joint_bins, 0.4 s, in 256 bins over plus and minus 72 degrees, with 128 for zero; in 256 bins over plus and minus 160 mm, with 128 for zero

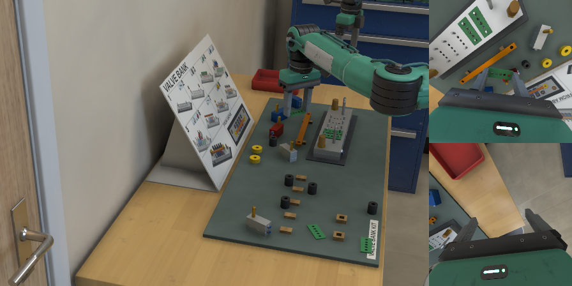R joints 92 15 -84 68 -91 96 -127, 704 -51 151, 0 0 -100, 0 -100 0, 110. L joints 89 54 -88 87 88 -91 7, 649 384 98, 1 1 -100, 43 90 2, 53. Torso joints 568. Base. Camera -93 1880 837, 50 -74 -46, -82 -57 2

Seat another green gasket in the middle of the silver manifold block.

128 128 128 128 128 128 128 255 127 133 126 157 127 130 88 99 128 128 128 128
